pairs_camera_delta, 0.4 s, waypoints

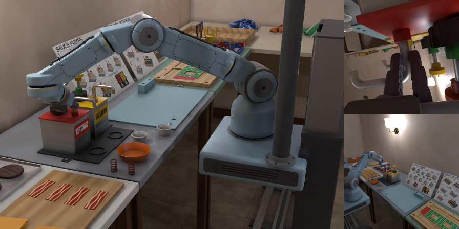R -315 -30 1478, 26 28 92, -94 -14 31, 10. Base. Camera 688, -1 -93 -38

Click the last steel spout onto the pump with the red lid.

position x=+0 y=+14 z=+6 rotation rx=-0.1 ry=+0.1 rz=+0.0 grip=-10 | base forward=+0 left=+0 turn_left=+0.0
